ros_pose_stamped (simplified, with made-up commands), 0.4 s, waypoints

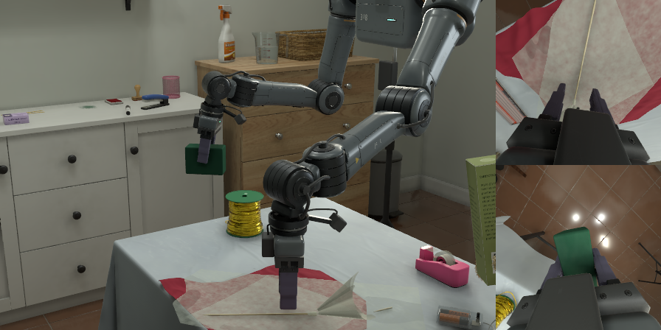R 482 -260 845, 15 -9 -98, -49 -87 0, 52. L 560 513 793, 0 0 -100, -36 -93 0, 49. Base. Camera 978 1461 1333, -33 -90 -28, -94 34 -1
right_pose: {position: {x: 0.4824, y: -0.2604, z: 0.8451}, orientation: {x: 0.963, y: -0.254, z: 0.086, w: 0.023}}
right_gripper: {position: 0.0523}
left_pose: {position: {x: 0.5596, y: 0.5126, z: 0.7935}, orientation: {x: 0.984, y: -0.181, z: 0.001, w: 0.002}}
left_gripper: {position: 0.0488}
base: {forward: 0.0000, left: 0.0000, turn_left: 0.000}

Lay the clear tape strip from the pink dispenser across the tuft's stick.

right_pose: {position: {x: 0.4823, y: -0.2604, z: 0.8453}, orientation: {x: 0.963, y: -0.254, z: 0.086, w: 0.023}}
right_gripper: {position: 0.0499}
left_pose: {position: {x: 0.5030, y: 0.5023, z: 0.8544}, orientation: {x: 0.980, y: -0.199, z: -0.008, w: -0.005}}
base: {forward: 0.0000, left: -0.0002, turn_left: 0.000}
